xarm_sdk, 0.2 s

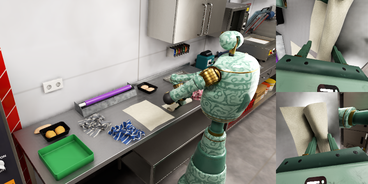R 392 -37 36, -56 1 -83, -83 0 56, 37. L 387 83 35, 55 -1 -83, -83 1 -55, 68. Base. Camera -657 1504 1105, 64 -60 -48, -67 -74 3
right.set_servo_cartesian([391.7, -36.6, 36.2, 145.8, 0.1, -90.4])
right.set_gripper_position(288)
left.set_servo_cartesian([386.6, 83.0, 34.5, -146.5, -0.1, -90.8])
left.set_gripper_position(526)
base.move(0.0, 0.0, 0.0)

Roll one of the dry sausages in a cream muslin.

right.set_servo_cartesian([390.4, -36.6, 33.7, 145.8, 0.2, -90.3])
right.set_gripper_position(267)
left.set_servo_cartesian([386.4, 83.8, 33.1, -146.6, 0.0, -90.7])
left.set_gripper_position(503)
base.move(0.0, 0.1, 0.0)
